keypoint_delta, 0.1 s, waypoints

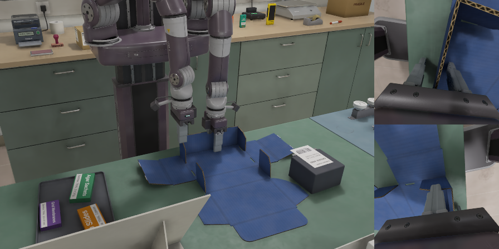R -12 602 1045, 1 100 -1, -36 1 93, 0. L 104 671 1123, 0 100 1, 36 1 -93, 48. Base. Camera 689, 0 46 89, 100 -1 0

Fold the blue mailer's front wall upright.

R500505501500500498497499506 L500500500501500500500500500 B500499500
